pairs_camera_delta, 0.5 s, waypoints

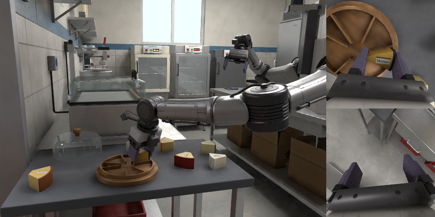R 381 -217 1327, -34 89 -30, -89 -21 40, 94. L -76 152 842, -25 87 43, 73 -13 68, 54. Base. Camera 1249, 1 -98 -20

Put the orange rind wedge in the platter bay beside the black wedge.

R: position x=+0 y=+0 z=+0 | L: position x=+0 y=+1 z=+0 rotation rx=-0.1 ry=+0.0 rz=-0.1 grip=+18 | base forward=+0 left=+0 turn_left=+0.0
